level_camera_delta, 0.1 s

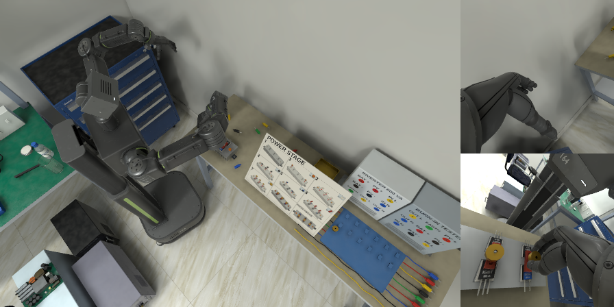R -205 1133 765, 0 100 0, -94 0 -34, 17, tips 13 25 105, 18 54 105, 4 55 105, -11 49 102, -23 51 92. L -390 899 1078, 0 100 0, -84 0 -55, 81, tips 13 10 103, 18 -89 104, 3 -90 105, -11 -90 102, -24 -88 86. Base. Camera 1211, -6 88 47, 100 7 0

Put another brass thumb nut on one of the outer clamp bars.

R500505499500500500485t500518494i499491497m500490496r500501500 L500500500 B500500500
